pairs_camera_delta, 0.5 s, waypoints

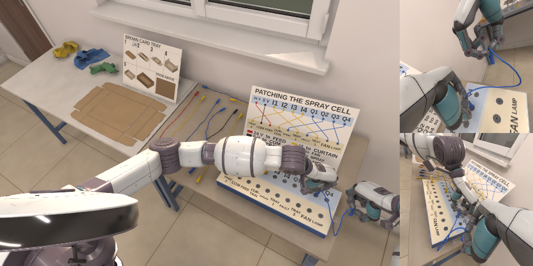R 514 257 905, -3 66 75, -20 -74 64, 0, tips 24 45 134, 28 65 136, 9 55 79. L 452 217 1034, 16 65 74, -97 26 -1, 0, tips 24 -47 131, 28 -64 133, 9 -56 79. Base. Camera 1084, -14 -61 -78

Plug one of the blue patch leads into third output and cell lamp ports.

R: position x=+2 y=+0 z=+1 rotation rx=+0.0 ry=-0.1 rz=+0.1 grip=+1 thumb thumb_x=+1 thumb_y=+6 thumb_z=-3 index index_x=+1 index_y=-6 index_z=-3 middle middle_x=+0 middle_y=+0 middle_z=+0 | L: position x=+3 y=+11 z=+15 rotation rx=+0.2 ry=-0.5 rz=+0.3 thumb thumb_x=+0 thumb_y=-5 thumb_z=+0 index index_x=+1 index_y=+5 index_z=+0 middle middle_x=+0 middle_y=+0 middle_z=+0 | base forward=+0 left=+0 turn_left=+0.0
